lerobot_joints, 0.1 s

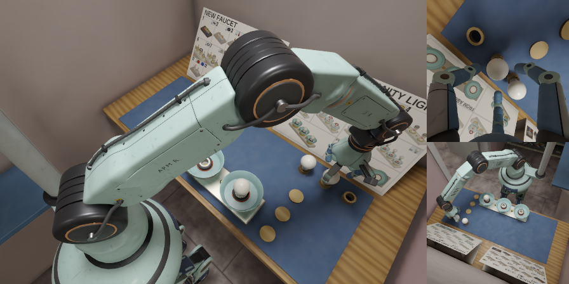R joints 31 47 74 5 54 -145, 514 -312 107, -1 1 -100, -37 93 1, 67, tips 0 -41 146, 36 21 146, -36 21 147. Torso joints 291. Base. Camera 41 -279 743, 39 42 -82, 69 -72 -4
{"j1.pos": 30.7, "j2.pos": 46.9, "j3.pos": 73.7, "j4.pos": 4.6, "j5.pos": 54.1, "j6.pos": -144.8, "grip.pos": 47, "thumb_x.pos": 0.0, "thumb_y.pos": -41.4, "thumb_z.pos": 146.2, "index_x.pos": 36.0, "index_y.pos": 20.7, "index_z.pos": 146.2, "middle_x.pos": -36.1, "middle_y.pos": 21.3, "middle_z.pos": 146.7, "t1.pos": 290.6, "forward.pos": 0.0, "left.pos": 0.0, "turn_left.pos": 0.0}

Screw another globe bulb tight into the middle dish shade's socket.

{"j1.pos": 30.8, "j2.pos": 49.6, "j3.pos": 73.6, "j4.pos": 4.8, "j5.pos": 51.5, "j6.pos": -145.0, "grip.pos": 34, "thumb_x.pos": 0.0, "thumb_y.pos": -30.4, "thumb_z.pos": 146.2, "index_x.pos": 26.0, "index_y.pos": 14.7, "index_z.pos": 146.2, "middle_x.pos": -26.1, "middle_y.pos": 15.3, "middle_z.pos": 146.7, "t1.pos": 290.5, "forward.pos": -0.1, "left.pos": 0.0, "turn_left.pos": 0.0}
